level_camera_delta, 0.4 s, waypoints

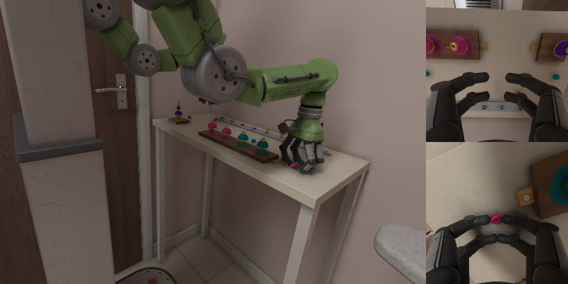R 265 260 578, 0 100 0, -38 0 93, 17, tips 19 -17 130, 18 15 130, -18 7 130, -18 -7 131. L 0 153 928, 0 100 0, -65 0 76, 25, tips 18 20 130, 18 -20 131, -18 -20 131, -18 20 130. Base. Camera 257, 2 32 95, 100 -7 0

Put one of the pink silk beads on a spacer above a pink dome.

R499501500500500500483t500503499i500498499m500498499r500502499 L500500500500499500501t500500500m500500500r500500500 B500500500
